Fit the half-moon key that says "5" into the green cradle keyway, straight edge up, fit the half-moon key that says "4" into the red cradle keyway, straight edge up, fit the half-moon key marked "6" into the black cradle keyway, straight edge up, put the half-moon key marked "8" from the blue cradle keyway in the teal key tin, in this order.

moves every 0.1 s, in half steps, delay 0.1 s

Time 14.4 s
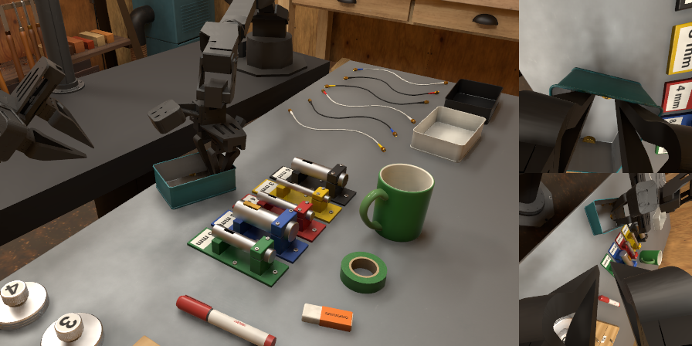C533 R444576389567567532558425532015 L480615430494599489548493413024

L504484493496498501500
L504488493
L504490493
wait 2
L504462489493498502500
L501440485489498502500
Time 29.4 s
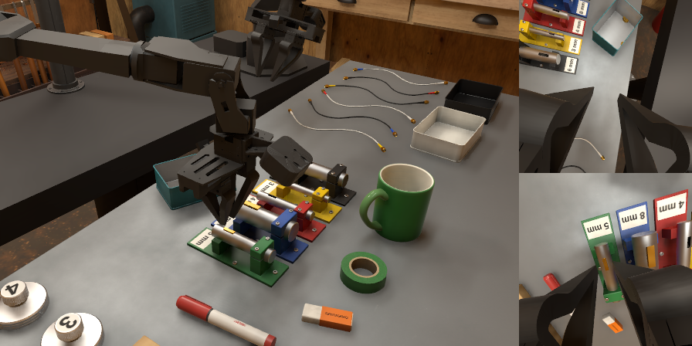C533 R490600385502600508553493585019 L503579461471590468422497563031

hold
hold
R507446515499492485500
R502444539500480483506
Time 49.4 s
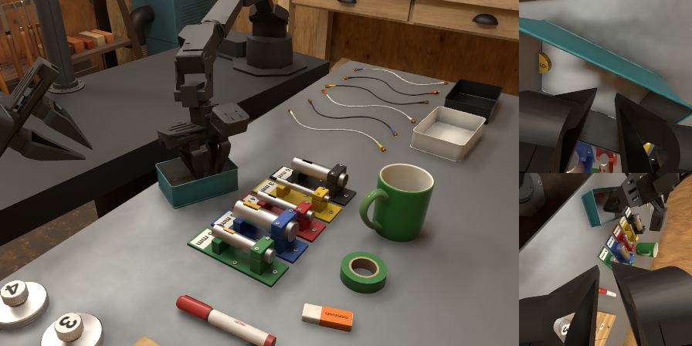C533 R444577388572565523557425533015 L478615427508597478580507559023

L497456490491500501500
L489434490489502502500
L485420495
L484404503490502503500
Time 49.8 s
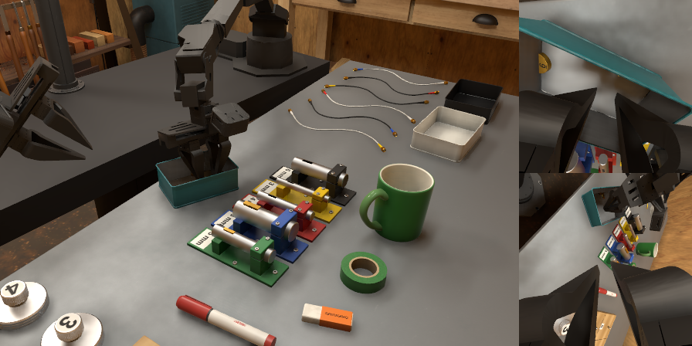C533 R444577388572565523557425533015 L478614427508597478580507560024

L482386504490502503500
L482378504489502502500
L482382502
L484390497
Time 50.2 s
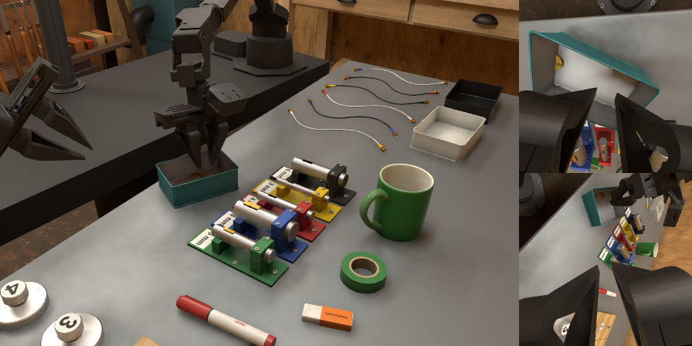C533 R444577388572565523557425533015 L476605430508597478580506559024

L487408494
L490424492
hold
hold
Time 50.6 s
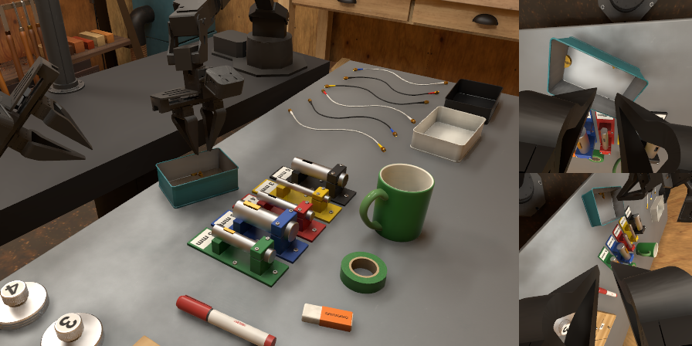C533 R444577388572565523557425533015 L476601430508597478580506559024

R513492505491490497500 L496440492489488509500
R525498513482478498503 L501440498488472515512
R541510527467456497500 L497430501486450527500
R553516542454440497500 L497422508488432536519
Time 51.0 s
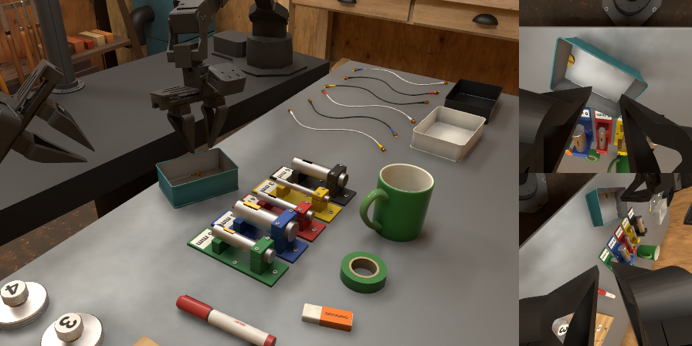C533 R446578389569568525554428544018 L475599431506597478572511569036

R561524549446428496500 L495424515490418541500
R564528554443422493500 L490432522496412543508
R567530553442420491500 L486444529503410541500
R568530553443420489500 L482454534507410541500
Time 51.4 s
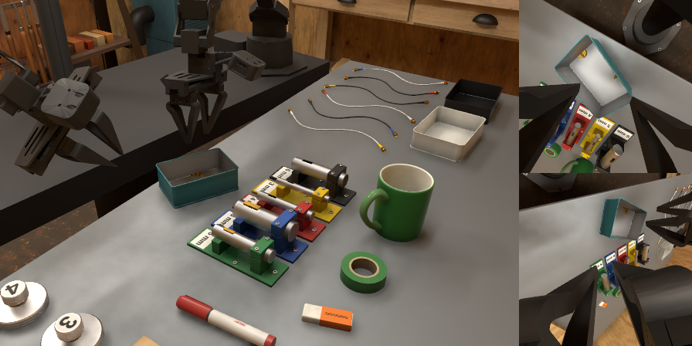C533 R455586398557577530522450584018 L472595436494598480521521596062

R568530553443420487503 L483464532510410539500
R568528555444420485500 L486476527512410538500
R565526552446420484500 L493494521514416532500
R564522547449424482500 L497510516514428526500
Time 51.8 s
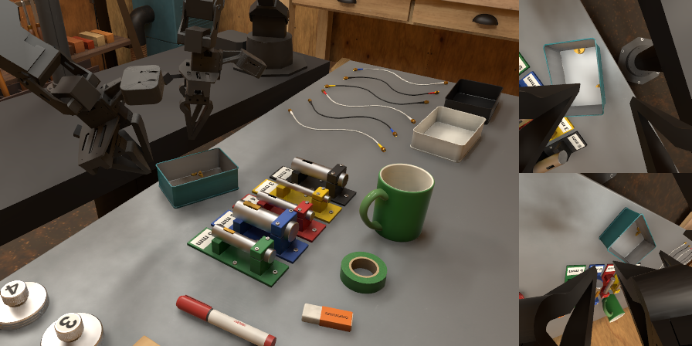C533 R463593406548582530484475595021 L470598441486598485474511596062

R556520540455434484500 L501508509511448518500
R546516531463446485500 L501500503504470512500
R535508521475464487500
R526500511 L503486497497492503500
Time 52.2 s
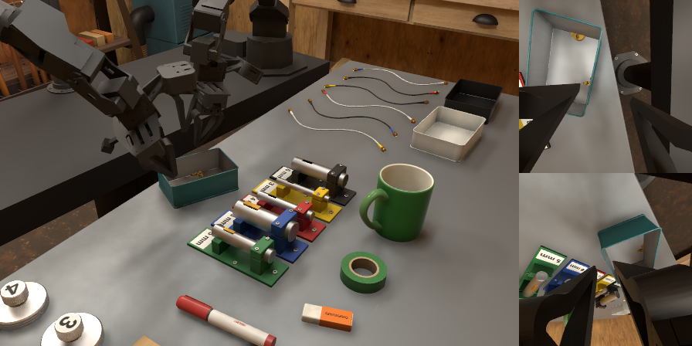C533 R469598411543586527453496588021 L469601442482598488454502589062

R519492507494492492500 L504484495
R516486503
hold
hold
R511498506499498496500 L498494495
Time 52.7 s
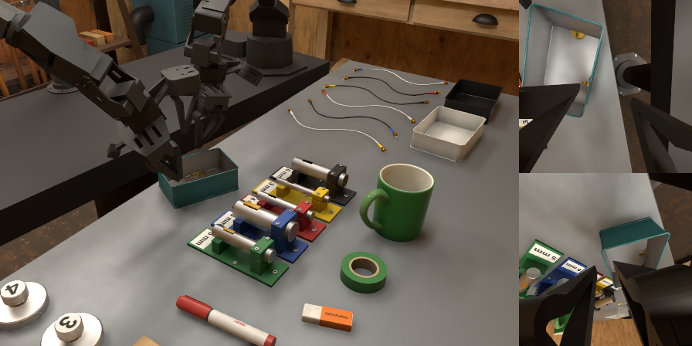C533 R469599411543586526450499587021 L469602443482598488452502588062

R510514508499498497500 L491508497496500501500
R509526510 L490524499
R511530510 L489534501
R509522510 L489534501
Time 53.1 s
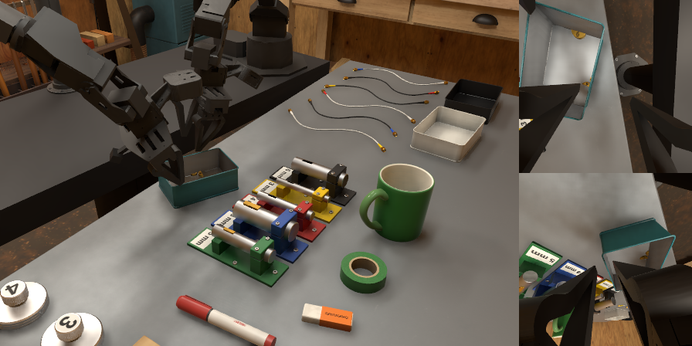C533 R470603412543586526450499587021 L469605442482597487452503588062

R506512506499500497489 L489528501497504501500
L489516501
hold
R502494505501498498500
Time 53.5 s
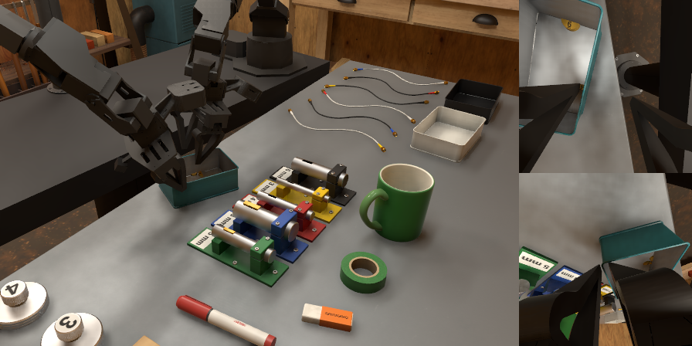C533 R471606412543587525450500587010 L469611443482597487452502588062

hold
R502492505501498498490
hold
hold
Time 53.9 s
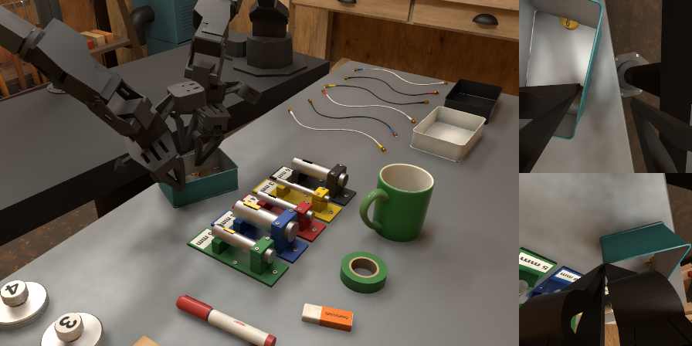C533 R471606412543587526450499587001 L469611443481597487452502588062

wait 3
L492492499
L493496502
L492500504
L490504503
L489506501
